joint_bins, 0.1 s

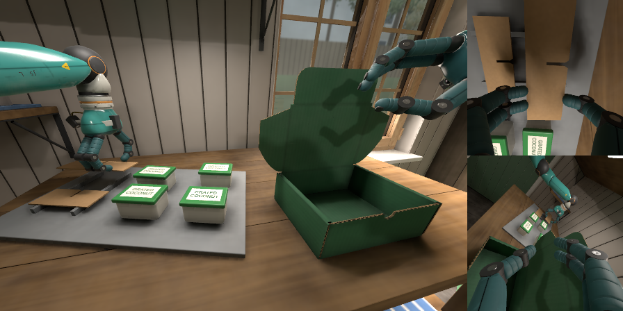R joints 18 50 29 115 115 -82 -8, 408 -274 247, 31 89 -33, 67 4 74, 28, tips 0 -23 145, 12 22 147, -12 22 147. L joints 77 37 -36 59 -123 100 11, 620 233 63, -1 1 -100, 96 -26 -1, 48, tips 0 33 132, 12 -31 131, -12 -31 131. Torso joints 445. Base. Head -10 22. Camera 196 -16 243, 92 -16 -37, -17 -99 0

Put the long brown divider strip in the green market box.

145 131 112 126 123 127 124 56 128 128 128 128 128 128 128 128 128 126 133 132 143 134 132 125 66 128 127 127 128 129 128 128 129 128 128 128 128 128 128 128
